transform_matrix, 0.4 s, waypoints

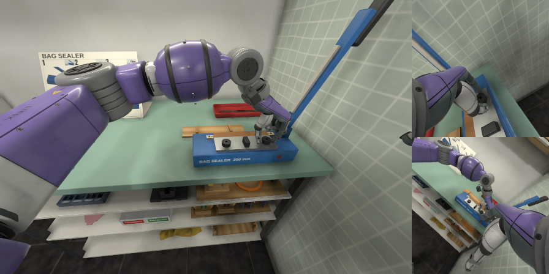R 338 -152 261, 0 -1 -100, 80 60 -1, 96, tips 15 -12 123, 21 106 124, 4 106 125, -13 107 122. L 578 -16 82, 0 1 -100, -46 89 1, 15, tips 16 -26 124, 15 -68 125, 6 -43 68, -10 -41 60. Base. Head 22 37. Camera 215 33 334, 74 30 -61, 37 -93 0
right matrix: -0.600 0.800 -0.004 0.338 0.800 0.600 -0.005 -0.152 -0.002 -0.006 -1.000 0.261; gripper: 0.096; thumb: 0.015 -0.012 0.123; index: 0.021 0.106 0.124; middle: 0.004 0.106 0.125; ring: -0.013 0.107 0.122
left matrix: -0.887 -0.462 0.001 0.578 -0.462 0.887 0.012 -0.016 -0.007 0.010 -1.000 0.082; gripper: 0.015; thumb: 0.016 -0.026 0.124; index: 0.015 -0.068 0.125; middle: 0.006 -0.043 0.068; ring: -0.010 -0.041 0.060
base: 0.000 0.000 0.000
head: 0.381 0.651

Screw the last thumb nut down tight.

right matrix: -0.600 0.800 -0.003 0.338 0.800 0.600 -0.005 -0.152 -0.002 -0.005 -1.000 0.261
left matrix: -0.275 -0.961 -0.002 0.578 -0.961 0.275 0.004 -0.017 -0.003 0.003 -1.000 0.083; gripper: 0.017; thumb: 0.016 -0.024 0.124; index: 0.015 -0.070 0.125; middle: 0.006 -0.043 0.071; ring: -0.010 -0.040 0.064
